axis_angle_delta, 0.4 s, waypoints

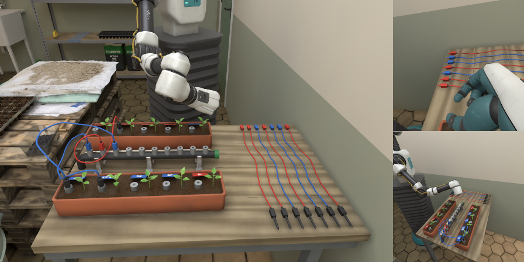R 464 -197 171, -57 45 -69, 65 76 -3, 9, tips 15 29 125, 15 64 125, 6 43 74, -10 40 66, -22 39 60. Base. Camera 1122 -704 586, -69 48 -53, 57 82 1

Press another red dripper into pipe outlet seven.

position: 0.8 10.5 -2.6; rotation: 0.55 -0.41 0.73 9.4; gripper: 0.9; thumb: 0.0 0.0 0.0; index: 0.0 0.0 0.0; middle: 0.0 0.0 0.0; ring: 0.0 0.0 0.0; little: 0.1 0.0 -0.1
base: 0.0 0.0 0.0
